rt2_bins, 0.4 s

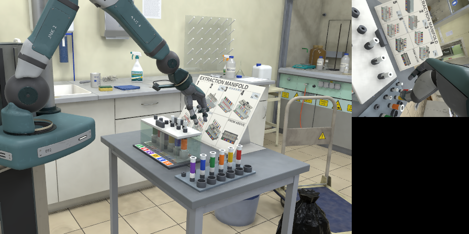R 410 419 171, 34 -9 -94, 24 97 -1, 22, tips 15 21 124, 15 73 125, 6 43 74. Base. Camera 827 -632 464, -43 87 -25, 90 45 3

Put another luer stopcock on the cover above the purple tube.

0 165 115 90 128 130 110 198 128 128 128 128 128 128 128 128 128 128 128 128
